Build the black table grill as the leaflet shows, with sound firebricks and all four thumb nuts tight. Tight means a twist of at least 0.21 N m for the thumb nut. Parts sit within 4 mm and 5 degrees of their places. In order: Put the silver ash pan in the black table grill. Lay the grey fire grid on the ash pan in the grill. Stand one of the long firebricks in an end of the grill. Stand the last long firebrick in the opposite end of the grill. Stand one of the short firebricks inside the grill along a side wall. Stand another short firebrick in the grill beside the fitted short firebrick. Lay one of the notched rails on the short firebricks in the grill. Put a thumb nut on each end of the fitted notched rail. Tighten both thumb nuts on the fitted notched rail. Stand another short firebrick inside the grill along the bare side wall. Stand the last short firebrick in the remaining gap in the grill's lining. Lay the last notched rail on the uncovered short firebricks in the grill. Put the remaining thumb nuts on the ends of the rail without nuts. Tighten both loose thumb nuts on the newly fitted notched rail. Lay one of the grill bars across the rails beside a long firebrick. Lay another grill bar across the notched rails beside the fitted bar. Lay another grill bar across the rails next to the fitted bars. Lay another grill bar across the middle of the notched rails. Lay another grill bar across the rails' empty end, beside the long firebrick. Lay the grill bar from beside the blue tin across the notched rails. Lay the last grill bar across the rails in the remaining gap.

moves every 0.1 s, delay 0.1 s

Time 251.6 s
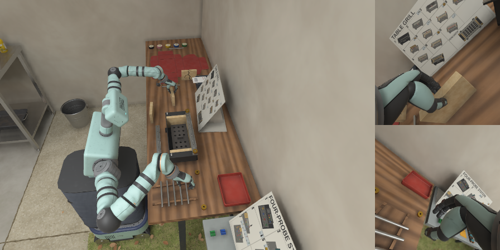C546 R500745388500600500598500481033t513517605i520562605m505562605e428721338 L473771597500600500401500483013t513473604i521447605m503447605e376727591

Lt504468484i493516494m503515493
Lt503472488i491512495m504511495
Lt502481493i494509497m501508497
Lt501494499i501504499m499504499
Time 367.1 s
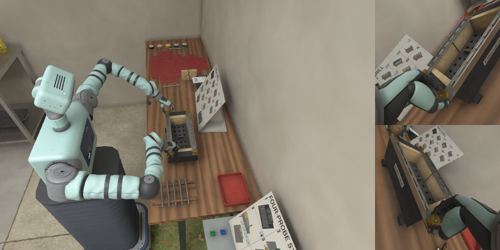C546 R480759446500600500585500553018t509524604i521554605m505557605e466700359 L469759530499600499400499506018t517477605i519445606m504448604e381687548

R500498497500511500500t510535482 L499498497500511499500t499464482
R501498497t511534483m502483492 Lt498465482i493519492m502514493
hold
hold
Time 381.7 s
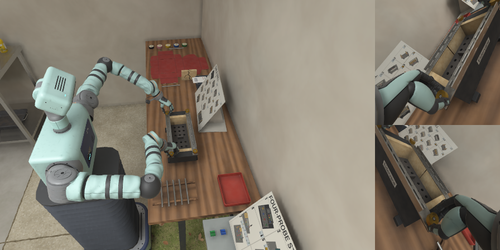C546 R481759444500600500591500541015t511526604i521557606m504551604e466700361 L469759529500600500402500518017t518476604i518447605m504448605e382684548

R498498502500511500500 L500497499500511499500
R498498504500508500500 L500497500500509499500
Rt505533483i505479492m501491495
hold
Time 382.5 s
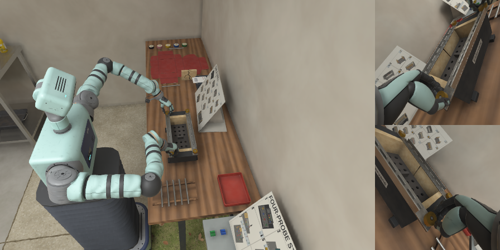C546 R482760443501600500595499531000t505538599i520553605m505543600e466700364 L470759528500600500404500528017t518477604i519448605m503448605e382684548

Rt506491503i499503501m500499499 Lt499501500i499498500m500498500
Rt506492502i499503500m500500499 Lt498501500i499498500m500497500
Rt506493501i499503500m500501499 Lt498501499i499497500m500497500
Rt506490502i499506500m500507501 Lt497504499i500494500m500493500
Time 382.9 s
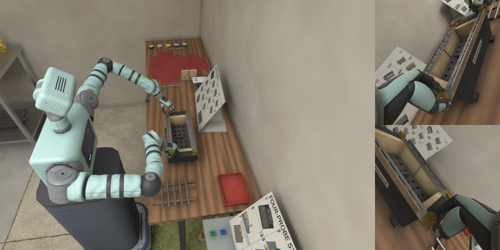C546 R481759443501600500595499531007t505531601i517556606m505543600e466700363 L470758528500600500404500529022t519480605i518446605m504446605e382684548

Rt508486503i501507500m501515503 Lt495504500i501495500m501494500
Rt508487502i502505500m501519504 Lt494503500i502496500
Rt504493502i503501500m502519505 Lt496500500i502498500
Rt500499501i502498500m501513503 Lt498499500m501499500
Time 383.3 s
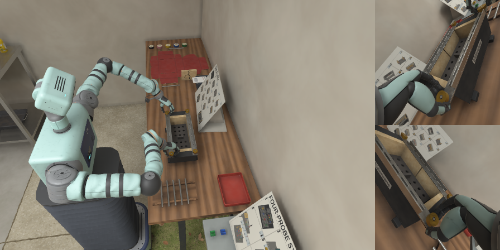C546 R480759445501600500595500532032t514517604i518563605m505559603e466700364 L469759529500600500404500529031t514484604i519440605m504440605e382684548

Rm500501501
Ri501499500m500496500 Li500499500
R500498497500493500500m500494500 L499498497500500500500
R499498499500486500500
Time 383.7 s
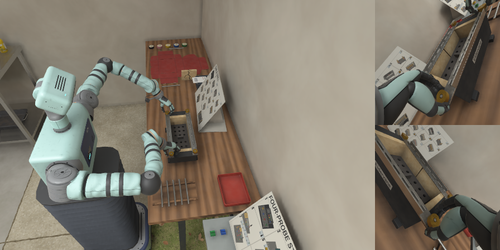C546 R480759445500600500594500533033t513517605i520561605m506564605e466700364 L470759529500600500404500529031t513483604i520439605m505439605e382684548

R499498499500484500500
R499498499500484500500
R499499499501484501500
R499499499501484501500
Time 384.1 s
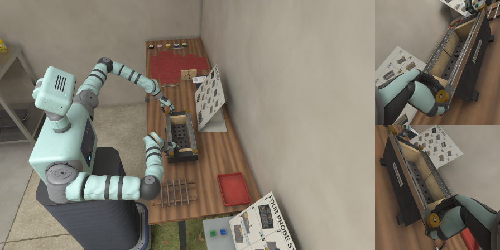C546 R480759445500600499584500555031t513517605i520561605m506561605e466700359 L469759529500600500404500529032t513483604i520439605m505439605e382684548

R499498499500484500500e500496492
R499498498500484500500
R499498499500484500500
R499499499501485500500
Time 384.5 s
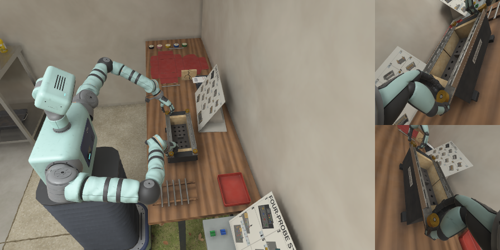C546 R480759445500600500567500574031t513517605i520561605m506561605e466699355 L469759529500600500404500529032t513483604i520439605m505439605e382684548

R500498499501490500500
hold
hold
Rt500504500i500497500m500497500
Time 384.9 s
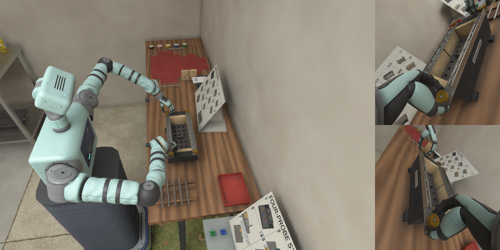C546 R480759445500600500558500581031t513517605i520561605m506561605e466699353 L470759529500600500404500529032t513483604i520439605m505439605e382684548

Rt500506500i500494500m500494500
hold
Rt500506500i500494500m500494500
Rt500502499i500498499m500499499
Rt501516495i499492498m499493497
Rt503529488i497486495m499487494
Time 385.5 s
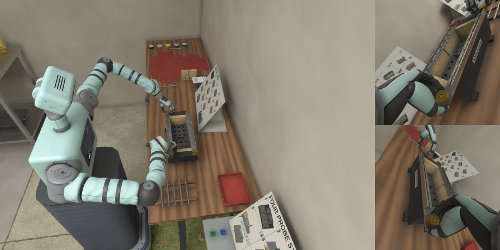C546 R480759445500600500558500581022t513522605i521556605m506556605e466699353 L469759529500600500404500529032t513483604i520439605m505439605e382684548

Rt504537481i497481492m499482491
R499498498500502500500t504536482
R499498498500508500500i497480492m499481491
R499498499500514500500
R499498499500517500500i496481493
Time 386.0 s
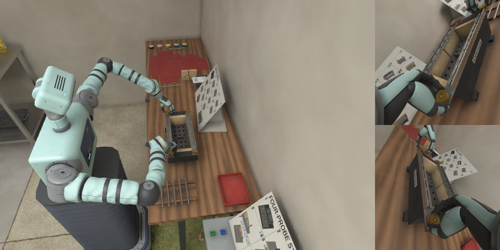C546 R480759445500600500563500578018t513524604i521555605m506556605e466700353 L469759529500600500404500529032t513483604i520439605m505439605e382684548

R499498498500518500500
R499498498500519500500
R500498498500517500500
R500498498500510499500
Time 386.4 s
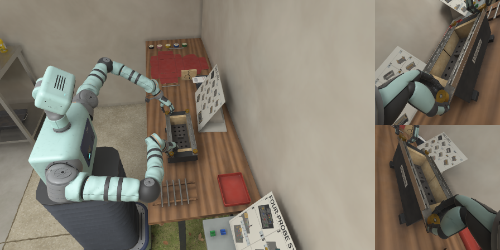C546 R480759445500600500581500558019t513524604i520555605m506556605e466701357 L469759529500600500404500529032t513483604i520439605m505439605e382684548

hold
hold
hold
hold
R500498498500500500500
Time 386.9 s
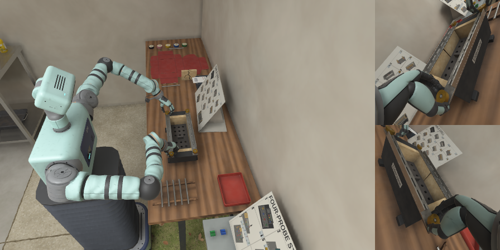C546 R480759445500600500586500551019t513524604i520555605m506555605e466701359 L469759529500600500404500529032t513483604i520439605m505439605e382684548

L499499499
hold
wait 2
R500498498500508500500
R500498498500514500500
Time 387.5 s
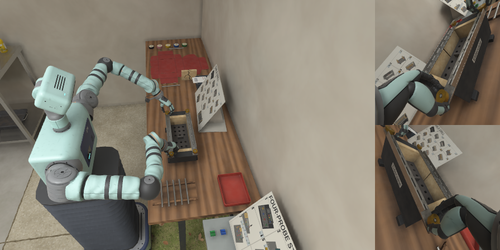C546 R480759445500600500586500550019t513524604i520555605m506555605e466701359 L469759529500600500404500529032t513483604i520439605m505439605e382684548

R499498498500510500500
hold
hold
R500498498500508500500
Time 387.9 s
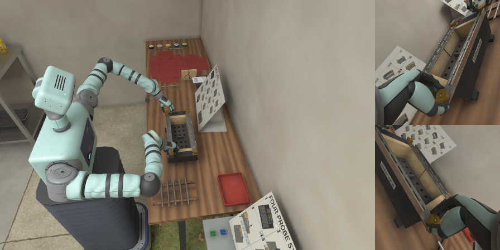C546 R480759445500600500593500538019t513524604i520555605m506555605e466701362 L469759529500600500404500529032t513483604i520439605m505439605e382684548

R500498498500514500500 L499498498
R499498498500510500500
hold
hold
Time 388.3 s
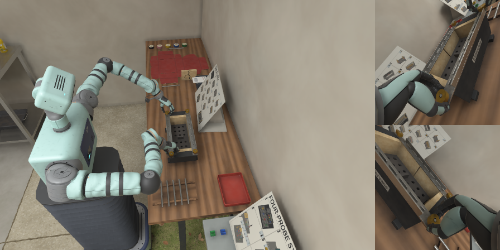C546 R480759445500600500597500525019t513524604i520555605m506555605e465701365 L469759529500600500404500529032t513483604i520439605m505439605e382684548

hold
R500498498500508500500e499496510
R500498498500514500500
R499498497500510499500
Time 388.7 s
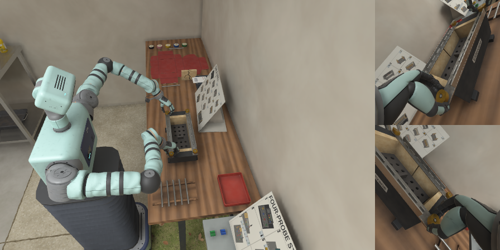C546 R480759445500600500598500520019t513524604i520555605m506555605e465700367 L469759529500600500404500529032t513483604i520439605m505439605e382684548

hold
R500498497
hold
R500498497499502500500
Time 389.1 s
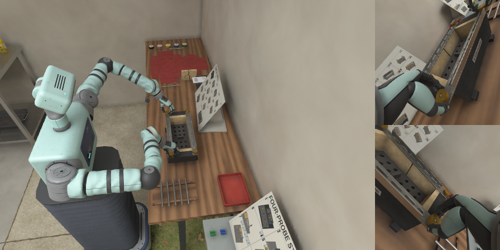C546 R480759445500600500599500511019t512524604i520555605m507555605e465699369 L469759529500600500404500529032t513483604i520439605m505439605e382684548

R500498497499508500500
R500498497500513500500
R499498497500510500500
hold
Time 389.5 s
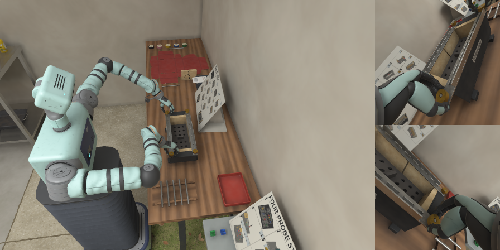C546 R480759445500600500600500501019t512524604i520555605m507555605e464699372 L469759530500600500404500529032t513483604i520439605m505439605e382684548

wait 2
Rt502519493i499491497m498490496
Rt499500500i500499500m500499500
Rt500499500i500501500m500501500
Rt500499500i499502500m501502500
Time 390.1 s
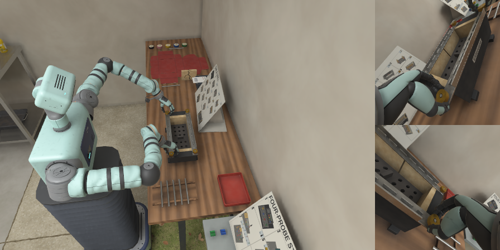C546 R480759445500600500600500497020t511523604i520555605m506556605e464699373 L469759529500600500404500529032t513483604i520439605m505439605e382684548

R499499498t500499500i499502500m500502500
Rt500499500i499502500m500503500
Rt500495500i500505500m500504500
Ri500506500m499503500
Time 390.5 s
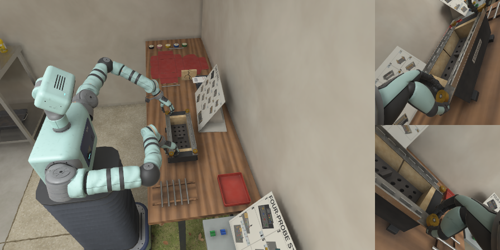C546 R480759445500600500600500497026t512520605i520558606m507559606e464699373 L469759529500600500404500529032t513483604i520439605m505439605e382684548

Rt501497500i500503500
Rt501500500i500499500
R499498499500496500500i500498500
R499498499500489500500
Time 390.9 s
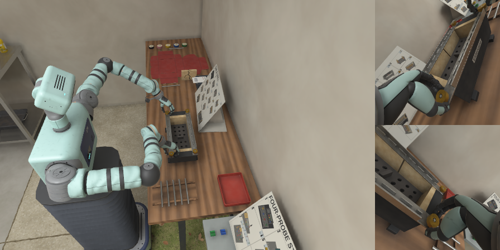C546 R480759445500600500600500497033t512516605i520562606m506561606e464699373 L469759529500600500404500529032t513483604i520439605m505439605e382684548

R499499498501484500500
R499499498501482500500
R499498498500481500500
R499498499500481500500
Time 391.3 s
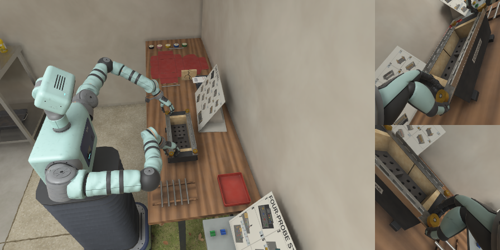C546 R480759445500600500598500519031t513517605i520561606m506561606e465700367 L469759529500600500404500529032t513483604i520439605m505439605e382684548

R500499499500482500500
R499499499500482500500
R499498499500482500500
R499498498501483501500
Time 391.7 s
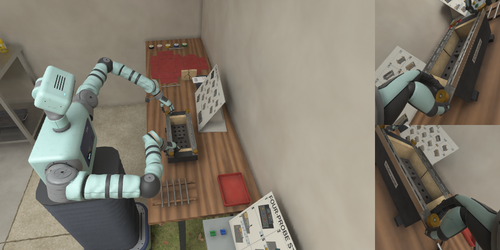C546 R480759445500600499589500546031t513517605i520561606m506561606e466701361 L469759529500600500404500529032t513483604i520439605m505439605e382684548

R499499498501482501500
R499499498500482500500
R499498499500482500500
R499498499500482500500
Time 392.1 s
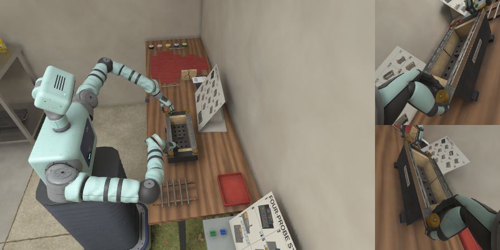C546 R480759445500600500573500568031t513517605i520561606m506561606e466701355 L469759529500600500404500529032t513483604i520439605m505439605e382684548

R499499499501486500500
hold
hold
R499498499500500500500
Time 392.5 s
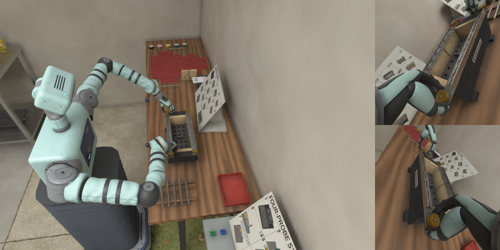C546 R480759445500600500558500581031t513517605i520561606m506561606e466700353 L469759529500600500404500529032t513483604i520439605m505439605e382684548

Rt500506500i500494500m500494500
hold
Ri500494500m500494500
Rt500505500i500499500
Rt501514496i499492498m499493497
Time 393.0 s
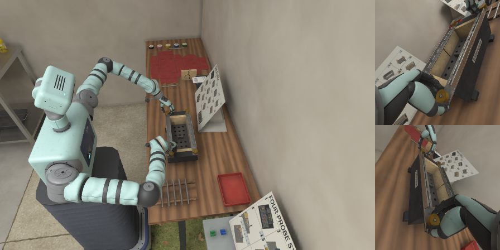C546 R480759445500600500558500581023t513522605i520557606m506557606e466700353 L469759529500600500404500529032t513483604i520439605m505439605e382684548

Rt503527489i498485495m499487494
Rt504537482i497479492m499481491
Rt504535482
R500498499500504500500t503535482i497479492m499481491
R500498498500512500500
R500498498500517500500e501498509
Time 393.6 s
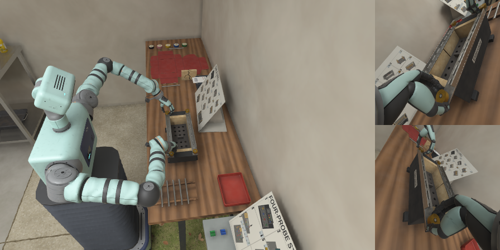C546 R480759445500600500562500578018t513525604i519555605m505556605e466701353 L469759529500600500404500529032t513483604i520439605m505439605e382684548

R500498498500518500500
R500498497500518500500
R501498497500519500500
R501498497500515499500
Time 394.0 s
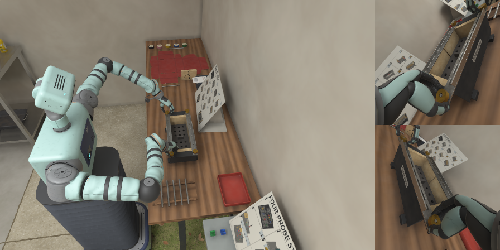C546 R480759446499600501581500559018t509525604i519554605m505556605e466701357 L469759530500600500404500529032t513483604i520439605m505439605e382684548

R501498496499507499500t509535482i498482493
hold
hold
R501498496500507500500
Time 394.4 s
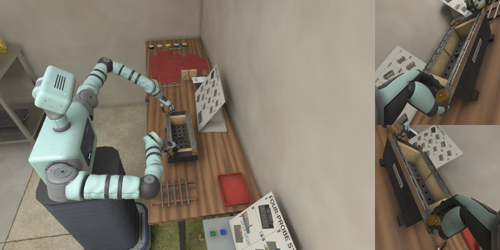C546 R480759446500600500586500551018t508524604i520553605m505556605e466701359 L469759530500600500404500529032t513483604i520439605m505439605e382684548

R501498496500512500500t511535482m499479490
hold
R500498496500503499500
hold
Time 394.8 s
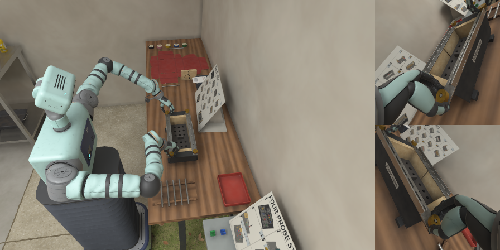C546 R480759446500600500591500542018t510524604i521553605m504556605e466701361 L469759530500600500404500529032t513483604i520439605m505439605e382684548

R500498497500501500500i496481492m501482491
R500498498499502500500
R500498498500509500500
R500498498500514500500
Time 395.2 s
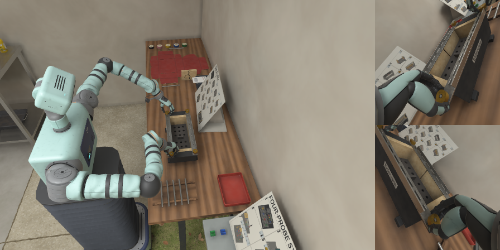C546 R480759445500600500592500539017t510525604i522554605m503554605e466701362 L469759529500600500404500529032t513483604i520439605m505439605e382684548

R500498498500510500500t510535482i495480491
R501498497
R501498497500502500500
Rt513535482m501482491
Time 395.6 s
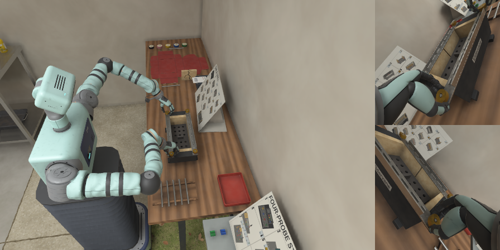C546 R480759445500600500596500529016t509525604i522553605m503554605e465701364 L469759529500600500404500529032t513483604i520439605m505439605e382684548

hold
R500498497
R500498497500506500500
R500498497500511500500
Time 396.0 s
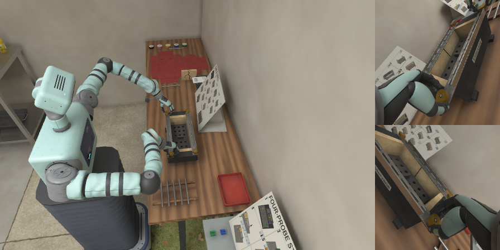C546 R480759445500600500596500527016t509525604i522553605m503554605e465701365 L469759529500600500404500529032t513483604i520439605m505439605e382684548

R500498497500509500500t513535481i495479491
hold
hold
Ri489479490
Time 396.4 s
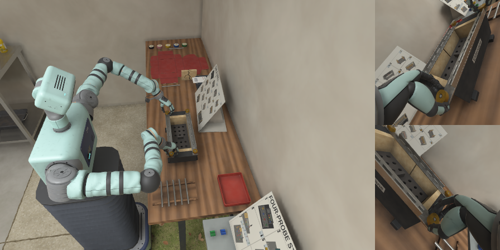C546 R480759445500600500598500518014t512526604i528551604m503553604e465700367 L469759529500600500404500529032t513483604i520439605m505439605e382684548

R500498500500502500500t511535481i489478489
R500498500500508499500
R500498498500514499500t513535481i494477489
R500498497500511500500t513536480i496478489
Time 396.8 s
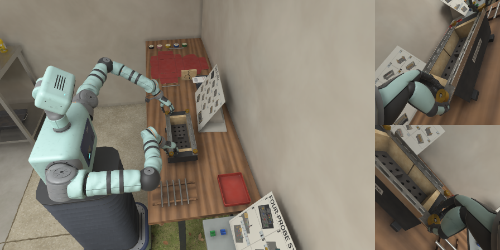C546 R480759446500600500599500511016t511525604i521554605m502554605e465700368 L469759530500600500404500529032t513483604i520439605m505439605e382684548

hold
Ri497478490
Ri502480493m502486493
Rt508536481m501488494
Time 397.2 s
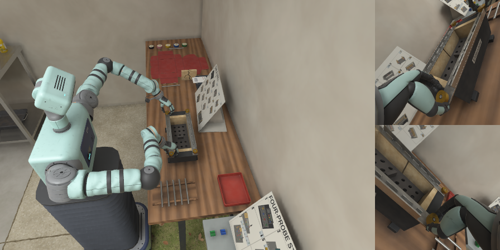C546 R480759445500600500600500505017t515524604i514556605m503551604e465700370 L470759529500600500404500529032t513483604i520439605m505439605e382684548

Rt507536481i502479492
R499498501500505500500
R499498501500512500500
R499498501500513500500t506536481i498477491
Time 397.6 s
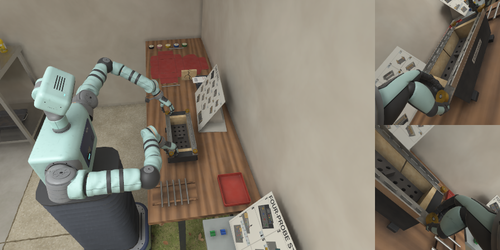C546 R480759444500600500600500500017t515524604i519556606m504551604e464700371 L469759529500600500404500529032t513483604i520439605m505439605e382684548

hold
R500498501500502500500
hold
Ri502478492
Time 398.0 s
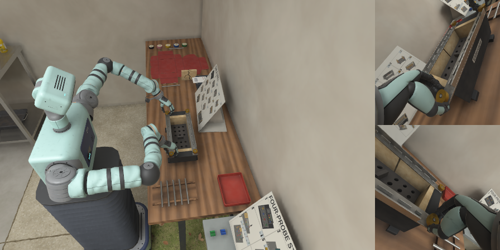C546 R480759445500600500600500491017t512524604i515556605m504552604e464699374 L469759529500600500404500529032t513483604i520439605m505439605e382685548

Rt505520493i501489497m501493497
R499498500t500499500i499500500m500499500
Ri498501500m500501500
R499499500500501500500t500499500i499502500m499501500
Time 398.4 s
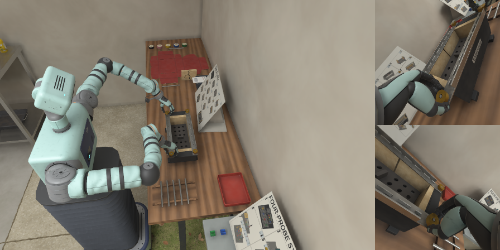C546 R480759445500600500600500491020t511522604i516557606m504553605e464699374 L469759529500600500404500529032t513483604i520439605m505439605e382684548

Rt501499500i499502500m500502500
Rt501498500i499503500m500503500
Rt502494500i501506500m501507500
Rm501508500
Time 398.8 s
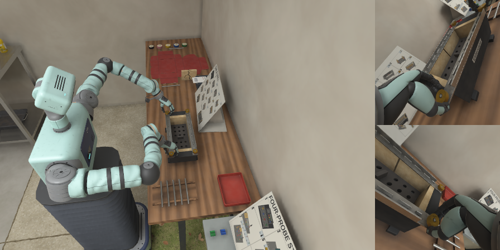C546 R480759445500600500599500490025t511520604i515560606m503555605e464699374 L469759529500600500404500529032t513483604i520439605m505439605e382684548

Rt501497500i503502500m501505500
Ri503499500
R499498499500496500500t500501500i503497499m501500500
R499498499500489500500
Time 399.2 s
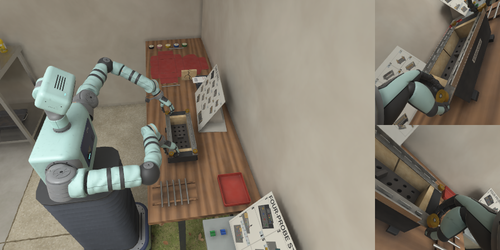C546 R480759445500600500600500491033t512516604i518563606m505562605e464699374 L469759529500600500404500529032t513483604i520439605m505439605e382684548

R499499498500485500500i502499500
R499499498500483500500
R499498498501483500500
R499498499501483500500
